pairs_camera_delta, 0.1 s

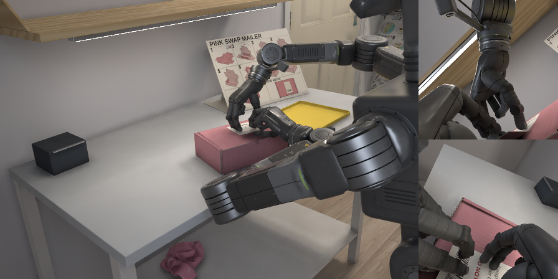R 111 -42 1250, 10 96 25, -92 19 -35, 35, tips 16 21 124, 24 72 125, 6 71 125, -10 40 66, -21 39 60. L 137 -34 1208, -63 26 73, 37 93 -2, 11, tips 14 -32 125, 24 -56 127, 6 -60 125, -10 -42 57, -22 -41 52. Base. Camera 549, -5 -92 -39

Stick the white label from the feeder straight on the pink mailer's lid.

R: position x=+2 y=+7 z=+1 rotation rx=-0.2 ry=+0.2 rz=-1.1 grip=+3 thumb thumb_x=+0 thumb_y=+0 thumb_z=+0 middle middle_x=+1 middle_y=+6 middle_z=+3 ring ring_x=+0 ring_y=-1 ring_z=-1 little little_x=+0 little_y=+0 little_z=+0 | L: position x=+0 y=+0 z=+0 grip=+7 thumb thumb_x=+1 thumb_y=+4 thumb_z=-1 index index_x=+0 index_y=-5 index_z=-2 middle middle_x=+0 middle_y=-1 middle_z=+0 ring ring_x=+0 ring_y=+1 ring_z=+6 little little_x=+1 little_y=+3 little_z=+6 | base forward=+0 left=+0 turn_left=+0.0
